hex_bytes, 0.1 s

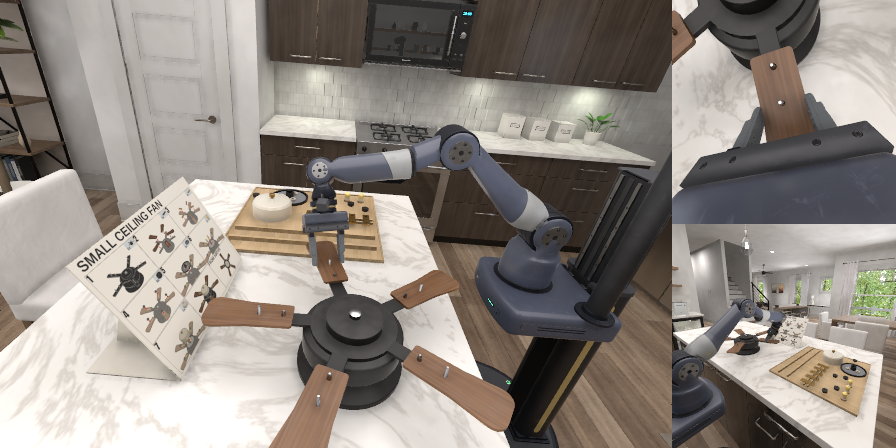R 15 485 706, 14 87 -48, -96 0 -29, 59. Base. Camera 614, 3 47 88, 100 -7 0

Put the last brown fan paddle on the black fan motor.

7F47FF8128008008008DC800800800
